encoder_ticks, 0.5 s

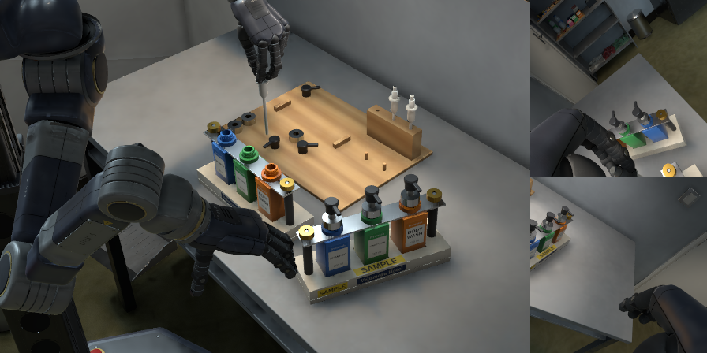R joints 107 57 -40 99 81 -108 -35, 271 -522 384, 0 0 -100, 98 20 0, 96, tips 15 -12 123, 21 106 124, 4 106 125, -13 107 122, -28 104 102. L joints 29 71 -70 112 71 -79 13, 396 -15 365, 0 0 -100, -44 90 0, 3, tips 15 -36 124, 24 -53 126, 6 -55 125, -10 -43 56, -22 -42 51. Torso joints 704. Base. Camera 212 -1287 1160, 10 77 -63, 98 -19 -7
3260,2697,1592,3171,2969,815,1648,96,15,-12,123,21,106,124,4,106,125,-13,107,122,-28,104,102,2378,2860,1254,3326,2852,1150,2191,3,15,-36,124,24,-53,126,6,-55,125,-10,-43,56,-22,-42,51,704,0,0,2048

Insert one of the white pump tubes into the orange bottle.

3260,2697,1592,3171,2969,815,1647,96,15,-12,123,21,106,124,4,106,125,-13,107,122,-28,104,102,2397,2781,1151,3319,2744,1226,2190,0,16,-48,120,22,-47,123,6,-48,122,-10,-43,56,-21,-41,52,704,0,0,2048
